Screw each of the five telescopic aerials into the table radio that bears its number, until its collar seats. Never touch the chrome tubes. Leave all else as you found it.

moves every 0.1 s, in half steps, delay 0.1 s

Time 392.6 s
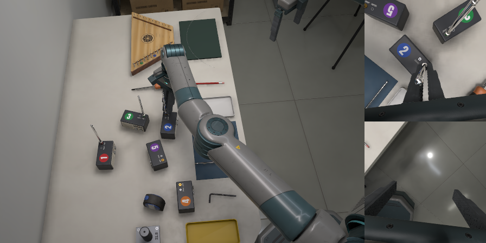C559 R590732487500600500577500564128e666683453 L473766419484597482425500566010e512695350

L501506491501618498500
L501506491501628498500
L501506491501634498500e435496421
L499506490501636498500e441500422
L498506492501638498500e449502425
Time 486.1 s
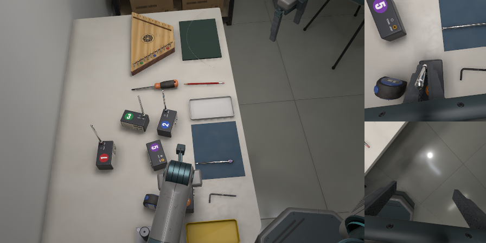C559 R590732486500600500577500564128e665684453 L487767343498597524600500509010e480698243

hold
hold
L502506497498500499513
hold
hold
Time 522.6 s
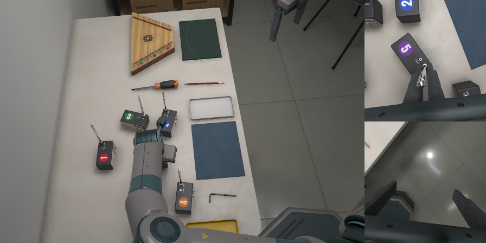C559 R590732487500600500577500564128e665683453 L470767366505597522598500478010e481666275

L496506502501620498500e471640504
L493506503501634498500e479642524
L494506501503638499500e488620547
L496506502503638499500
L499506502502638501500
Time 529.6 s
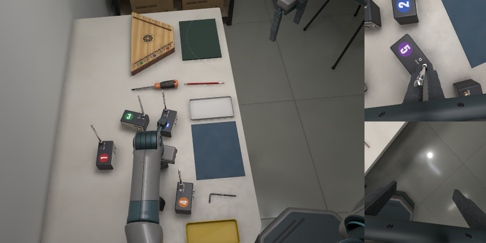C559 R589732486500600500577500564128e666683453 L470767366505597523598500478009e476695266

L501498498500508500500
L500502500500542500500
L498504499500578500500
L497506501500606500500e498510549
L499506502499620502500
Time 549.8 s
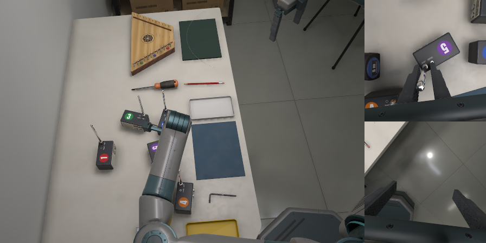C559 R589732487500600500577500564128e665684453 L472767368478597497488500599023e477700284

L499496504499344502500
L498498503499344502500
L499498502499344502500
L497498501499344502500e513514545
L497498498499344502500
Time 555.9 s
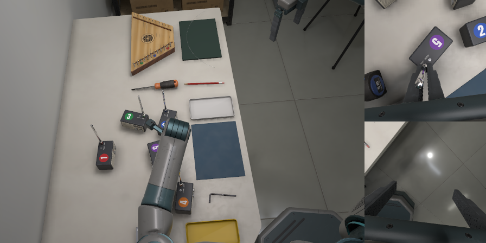C559 R590732487500600500577500564128e665684453 L472768367479597510543500590009e477700275

L501496496500508500500
L501496496500514500500
L501496498500518500500
L501496498500518500500
hold
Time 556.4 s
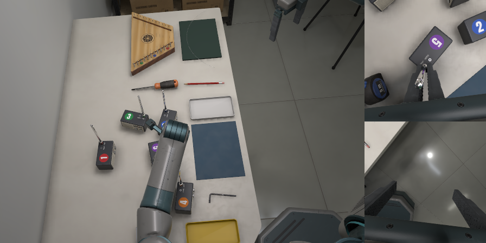C559 R589732486500600500577500564128e665684453 L472768367480597512550500587009e476700274

L503500499
L503500499
L503500499500502500500
hold
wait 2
L503500499500500500515
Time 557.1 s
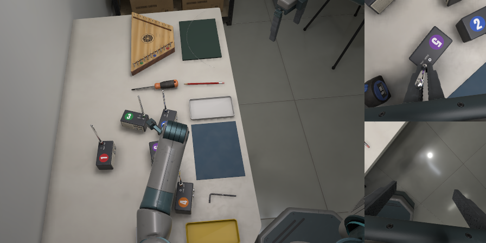C559 R589732487500600500577500564128e665684453 L472768366480597512553500585009e476700273

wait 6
L501496498
L503496499
hold
L503496499
hold
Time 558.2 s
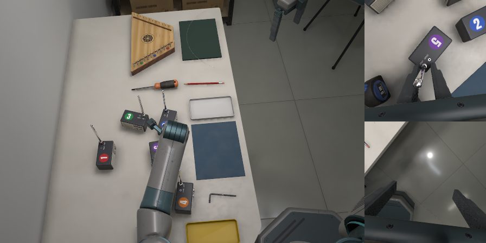C559 R589732487500600500577500564128e665684453 L472767367480597512553500585024e476700273

hold
L523468487
L549436477
L580404477499500497500
L604392485497500493500e502450523
L616394503494500491500e504444548
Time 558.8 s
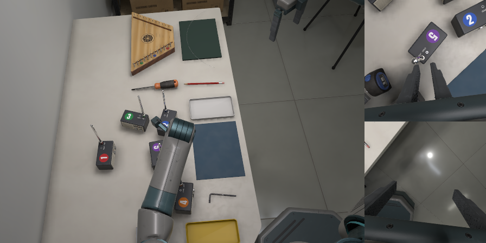C559 R589732486500600500577500564128e665684453 L478760364480597513553500585024e476697272

L619406517492500490540e507448569
L611420524492500490540e509456576
L595432523494500491540e513458574
L565454514494500494516
hold
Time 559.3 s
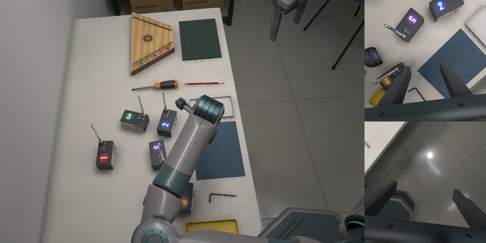C559 R590732487500600500577500564128e665684453 L502740367486599509553500585080e478685285

L514490500
hold
hold
hold
hold
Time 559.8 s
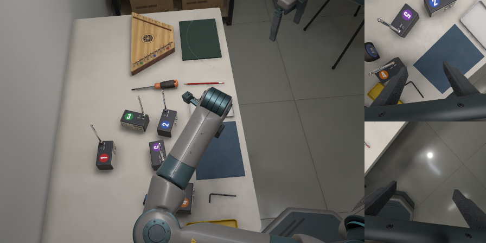C559 R589732487500600500577500564128e665684453 L504738368488599507553500585080e478685286

hold
hold
hold
hold
hold
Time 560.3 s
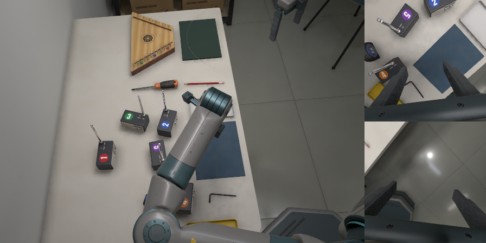C559 R590732487500600500577500564128e665684453 L504738368488599507553500585080e478685286

done
